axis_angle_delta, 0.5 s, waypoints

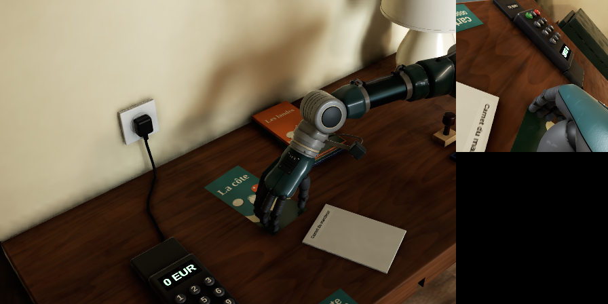R 636 -201 919, 4 -3 -100, 62 78 0, 69, tips 15 5 124, 21 89 126, 4 89 125, -12 89 122, -27 92 108. Camera 579 653 1758, 15 -77 -62, -99 -15 -6

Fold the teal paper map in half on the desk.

position: -0.1 0.0 -0.8; rotation: -0.67 0.01 0.75 0.7; gripper: 6.9; thumb: 0.0 0.0 0.0; index: 0.0 0.0 0.0; middle: 0.0 0.0 0.0; ring: 0.0 0.0 0.0; little: 0.0 -0.1 0.0
